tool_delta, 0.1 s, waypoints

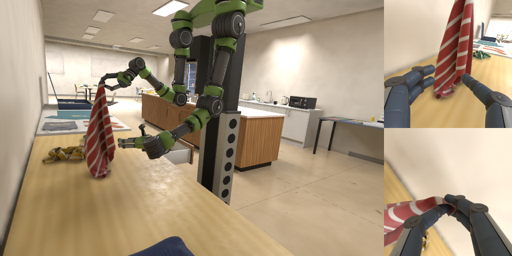R -468 37 1126, -77 24 -59, -43 -88 20, 0, tips 0 -3 144, 12 2 147, -12 3 146. L -295 292 969, -88 14 46, 47 0 89, 45, tips 0 32 146, 12 -30 147, -12 -30 147. Base. Camera 1309, 2 21 98, 100 -7 0

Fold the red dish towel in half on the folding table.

R499500500499501501501t500524484i500478487m500478488 L500501500500500500501t500501500i500500500m500500500 B499500500
